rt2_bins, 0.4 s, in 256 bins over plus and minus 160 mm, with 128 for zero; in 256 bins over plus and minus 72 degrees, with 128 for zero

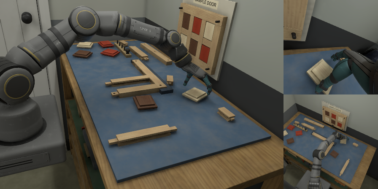R 695 28 56, 23 11 -97, 55 -84 4, 81, tips 13 -12 103, 18 90 104, 4 90 105. Base. Camera 150 -642 482, 36 79 -49, 92 -39 6

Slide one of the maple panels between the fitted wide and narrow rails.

0 129 128 127 131 126 116 0 128 128 128 128 128 128 128 128 128 128 128 128
